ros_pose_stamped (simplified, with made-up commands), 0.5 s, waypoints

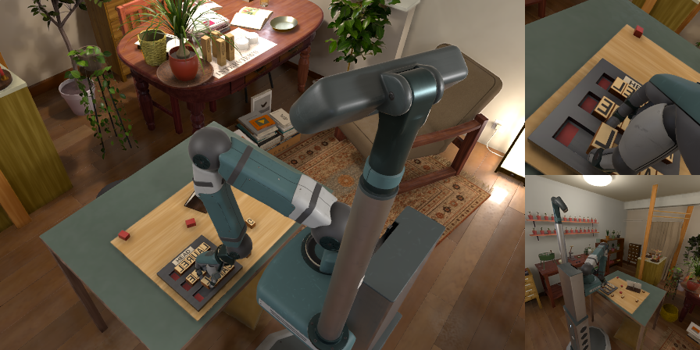R 372 158 66, -13 22 -97, 99 5 -12, 18, tips 16 24 125, 15 71 125, 7 44 68. Base. Camera -179 559 1247, 45 -53 -72, -75 -66 3
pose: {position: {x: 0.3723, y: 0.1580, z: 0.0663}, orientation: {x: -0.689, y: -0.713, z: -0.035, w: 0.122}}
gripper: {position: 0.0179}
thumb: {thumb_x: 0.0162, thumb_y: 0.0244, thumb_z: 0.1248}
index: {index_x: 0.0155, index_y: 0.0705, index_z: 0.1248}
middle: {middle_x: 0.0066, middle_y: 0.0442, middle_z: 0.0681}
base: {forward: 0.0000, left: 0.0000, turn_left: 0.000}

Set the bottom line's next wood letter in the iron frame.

pose: {position: {x: 0.3709, y: 0.1558, z: 0.0510}, orientation: {x: -0.695, y: -0.707, z: -0.040, w: 0.124}}
gripper: {position: 0.0028}
thumb: {thumb_x: 0.0166, thumb_y: 0.0285, thumb_z: 0.1242}
index: {index_x: 0.0157, index_y: 0.0676, index_z: 0.1242}
middle: {middle_x: 0.0066, middle_y: 0.0438, middle_z: 0.0685}
base: {forward: -0.0001, left: 0.0000, turn_left: 0.000}
